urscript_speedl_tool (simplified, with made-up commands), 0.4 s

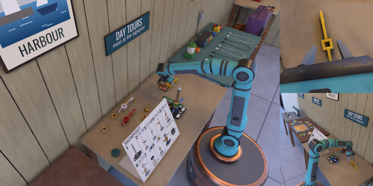R 266 1148 1315, 36 86 36, 71 0 -70, 60. Base. Camera 1203, 1 70 72, 100 -2 0

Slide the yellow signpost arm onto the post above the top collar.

speedl(in_tool([-0.003, 0.001, 0.011, 0.00, 0.00, 0.00]), a=5)
rq_move(115)
set_base([0.000, 0.000, 0.000])
